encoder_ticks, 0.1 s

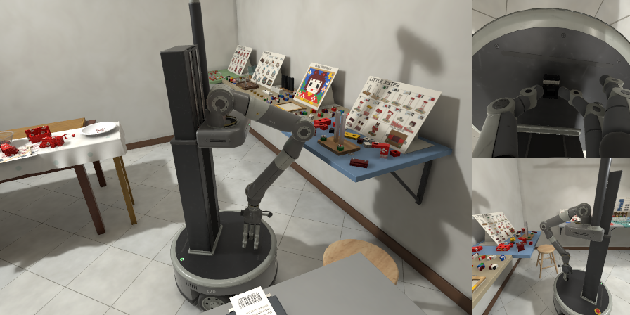R joints -10 108 -1 113 7 -40 109, 160 11 317, -11 -1 -99, 7 -100 0, 27, tips 0 -27 176, 30 98 175, 0 23 178, -30 98 175. Torso joints 685. Base. Camera 382 -1233 1427, -19 87 -45, 98 18 -7
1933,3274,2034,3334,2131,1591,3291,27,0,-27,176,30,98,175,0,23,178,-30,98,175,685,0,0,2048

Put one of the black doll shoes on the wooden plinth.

1928,3266,2032,3345,2129,1587,3300,12,0,-21,174,30,98,175,0,15,175,-30,97,175,685,0,0,2048
